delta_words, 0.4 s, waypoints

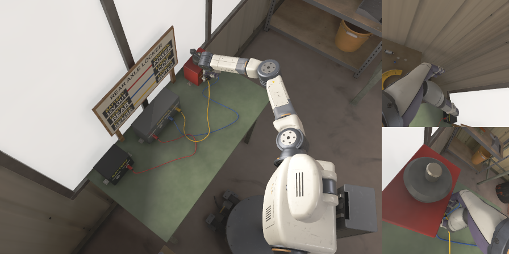R 33 1458 931, -28 94 -21, 63 34 69, 23, tips 13 28 125, 24 67 126, 5 65 125, -10 42 58, -22 41 52. L -140 895 -29, -69 29 66, 55 -39 74, 96, tips 15 12 123, 21 -106 124, 4 -106 125, -13 -107 122, -28 -104 102. Base. Camera 2265, -3 92 40, 100 4 0

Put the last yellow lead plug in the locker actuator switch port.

R right 3 up 4 open 4t501498500i500501499m500503500r500499505l500499506 L right 0 B500500500
